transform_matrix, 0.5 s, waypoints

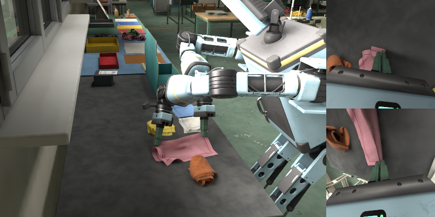R 390 39 53, 9 44 -90, 20 -89 -41, 3. L 600 82 52, 27 45 -85, 18 -89 -42, 3. Base. Camera 792 1245 710, -17 -90 -40, -98 18 2
right matrix: 0.976 0.197 0.087 0.390 0.141 -0.888 0.437 0.039 0.163 -0.414 -0.895 0.053; gripper: 0.003
left matrix: 0.945 0.178 0.274 0.600 0.036 -0.890 0.454 0.082 0.325 -0.419 -0.848 0.052; gripper: 0.003
base: 0.000 0.000 0.000

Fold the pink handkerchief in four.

right matrix: 0.980 0.187 0.066 0.395 0.124 -0.837 0.532 0.018 0.155 -0.513 -0.844 0.033; gripper: 0.000
left matrix: 0.950 0.164 0.266 0.604 -0.010 -0.836 0.549 0.062 0.313 -0.524 -0.792 0.034; gripper: 0.000
